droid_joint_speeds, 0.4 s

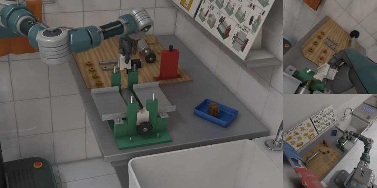R joints 88 77 -82 93 125 -84 -71, 456 -322 1057, -1 1 -100, 5 100 1, 25, tips 15 27 124, 20 67 125, 4 67 125, -12 62 121, -28 64 110. Torso joints 720. Base. Camera -32 -1655 1739, 34 79 -51, 93 -36 6

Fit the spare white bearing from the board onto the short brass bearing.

[-0.01, 0.01, 0.00, 0.00, 0.00, 0.00, -0.01, 0.90, 0.000, 0.000, 0.000, 0.000, 0.000, 0.000, 0.000, 0.000, 0.000, 0.000, 0.000, 0.000, 0.000, 0.000, 0.000, 0.000, 0.000, 0.000, 0.000]
